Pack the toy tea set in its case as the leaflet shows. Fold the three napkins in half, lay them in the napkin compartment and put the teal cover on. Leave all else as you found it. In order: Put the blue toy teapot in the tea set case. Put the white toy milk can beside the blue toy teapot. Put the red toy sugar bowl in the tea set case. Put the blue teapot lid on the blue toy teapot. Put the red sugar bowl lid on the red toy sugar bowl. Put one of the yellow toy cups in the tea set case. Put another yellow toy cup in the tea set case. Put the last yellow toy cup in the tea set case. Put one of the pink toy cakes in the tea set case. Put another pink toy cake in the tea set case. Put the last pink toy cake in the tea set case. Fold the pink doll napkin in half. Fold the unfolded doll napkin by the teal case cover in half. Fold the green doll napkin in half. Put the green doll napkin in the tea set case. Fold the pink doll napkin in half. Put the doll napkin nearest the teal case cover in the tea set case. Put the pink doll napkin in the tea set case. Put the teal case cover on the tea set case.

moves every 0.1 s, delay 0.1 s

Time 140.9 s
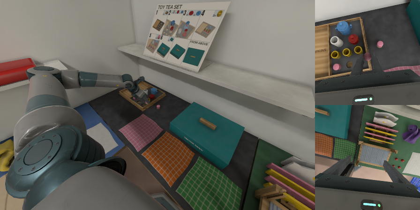C541 R617560249500600500578500437128e642510169 L479637416537586534568499427028e383554351 E538542

L460504528501496501500
L464506524501497500500
L476509515500498500500
L487511507
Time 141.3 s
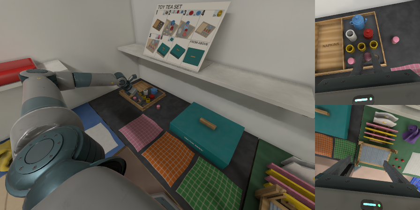C542 R617560249500600500578500437128e642510169 L464639426535586536571500430028e380555348 E538542

L496509502
hold
hold
hold
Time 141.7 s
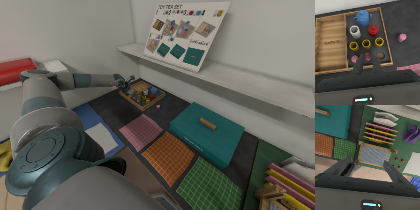C542 R617560249500600500578500437128e642510169 L461642428535587536572500431028e380556348 E538542

hold
hold
L501498498
hold
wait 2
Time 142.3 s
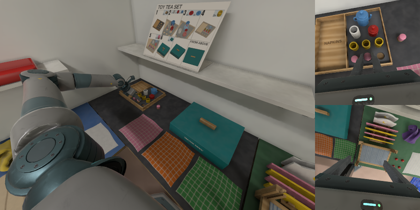C542 R617560249500600500578500437128e642509169 L461642428535587536572500431028e380556348 E538542

L500499499
L500500499
L500501499
L500502499
L500504499
L500506498
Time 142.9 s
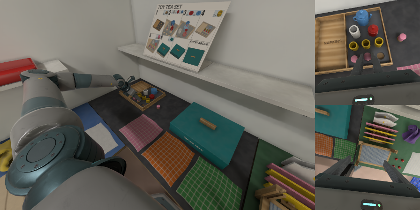C542 R617560249500600500578500437128e642509169 L461643428535587536572500431028e380556348 E538542

L500507498
L500507499
L500506499
L500504499
